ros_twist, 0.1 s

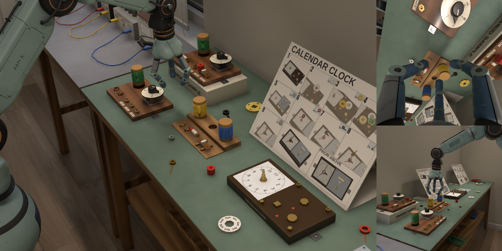R 559 121 148, 8 0 -100, 100 2 8, 50, tips 0 -33 147, 29 16 147, -29 16 147. Camera -102 -1228 979, 38 74 -56, 87 -50 -6

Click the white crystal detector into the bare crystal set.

twist: {linear: {x: 0.015, y: -0.249, z: -0.089}, angular: {x: 0.01, y: -0.11, z: -0.05}}
gripper: {position: 0.050}
thumb: {thumb_x: 0.000, thumb_y: 0.000, thumb_z: 0.000}
index: {index_x: 0.000, index_y: 0.000, index_z: 0.000}
middle: {middle_x: 0.000, middle_y: 0.000, middle_z: 0.000}
